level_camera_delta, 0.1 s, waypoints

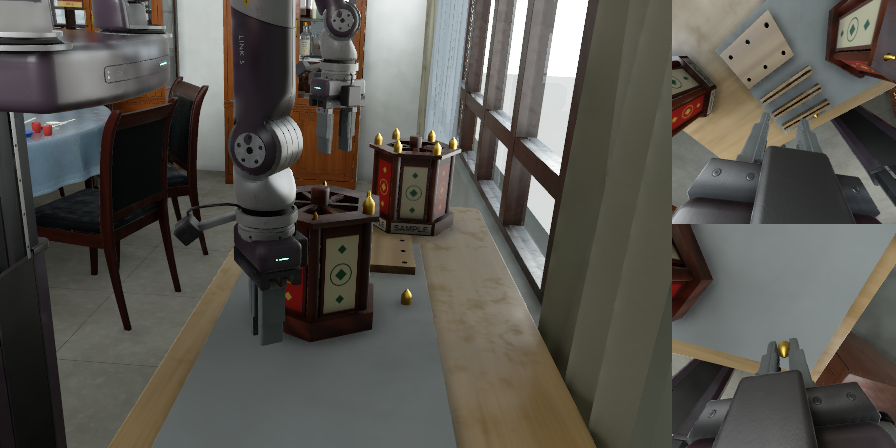R -67 364 663, 1 100 0, 45 -1 -89, 17. L 9 239 1149, -1 100 0, -75 -1 -66, 40. Base. Camera 471, 1 32 95, 100 -4 0

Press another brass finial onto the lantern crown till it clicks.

R524437546501501501491 L500500500500500500500 B501500501
